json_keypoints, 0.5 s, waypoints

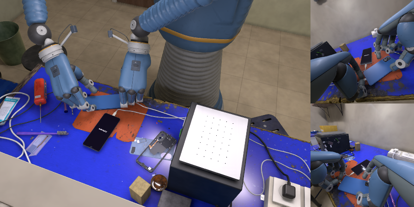R 661 -291 36, -23 45 -87, 90 43 -1, 38, tips 27 31 190, 27 119 192, 11 70 120, -18 64 106. L 604 -167 8, 7 -11 -99, -95 -31 -3, 0, tips 29 -59 176, 33 -88 179, 11 -72 101, -19 -69 90. Camera 1190 153 829, -59 -19 -79, -33 94 2
{"right": {"points": [687.9, -344.5, 139.9, 634.7, -303.4, 36.4, 686.8, -278.5, 35.6], "thumb": [27.4, 30.7, 189.6], "index": [27.4, 118.9, 191.5], "middle": [10.8, 69.9, 119.7], "ring": [-18.3, 64.2, 106.0]}, "left": {"points": [595.9, -153.6, 127.1, 594.9, -169.6, 7.7, 613.9, -163.4, 8.4], "thumb": [29.4, -58.7, 176.1], "index": [33.4, -88.3, 178.9], "middle": [10.9, -72.1, 101.3], "ring": [-18.7, -69.0, 89.6]}}

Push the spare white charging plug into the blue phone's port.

{"right": {"points": [687.7, -344.7, 140.0, 634.7, -303.5, 36.4, 686.7, -278.8, 35.6], "thumb": [27.3, 30.8, 189.8], "index": [27.2, 118.9, 191.9], "middle": [10.9, 69.9, 119.8], "ring": [-18.1, 64.3, 105.6]}, "left": {"points": [596.6, -154.8, 129.6, 595.6, -170.8, 10.3, 614.6, -164.6, 11.0], "thumb": [30.6, -63.1, 173.9], "index": [34.0, -83.6, 176.9], "middle": [10.9, -71.6, 101.2], "ring": [-18.7, -69.0, 89.5]}}
